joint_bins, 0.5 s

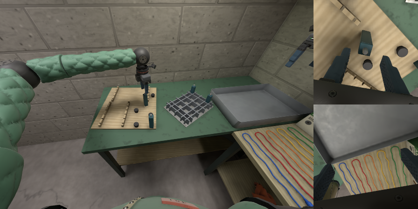R joints -3 108 9 97 109 -93 9, 624 -714 350, 0 0 -100, 0 -100 0, 110. L joints 91 36 -89 109 91 -90 12, 716 56 153, 0 0 -100, -88 -47 0, 50. Torso joints 604. Base. Head -2 43. Camera 144 -7 567, 72 -2 -69, -3 -100 0

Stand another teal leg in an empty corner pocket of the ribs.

128 128 128 128 128 128 128 255 118 128 123 128 117 135 125 117 128 128 128 128 128 128
